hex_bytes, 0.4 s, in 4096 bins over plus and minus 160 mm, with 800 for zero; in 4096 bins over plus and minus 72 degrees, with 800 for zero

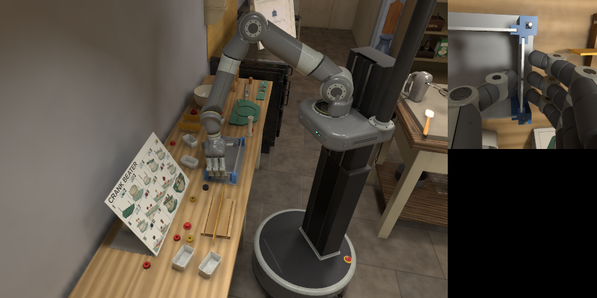R -7 975 1104, 15 98 -15, -20 -12 -97, 12, tips 0 -19 176, 30 17 178, 0 17 178, -30 17 178. Base. Camera 1036, 1 61 79, 100 -1 0

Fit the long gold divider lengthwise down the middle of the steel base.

8839636BF7DB7C28FFEA3800800800800800800800800800800800800800800800
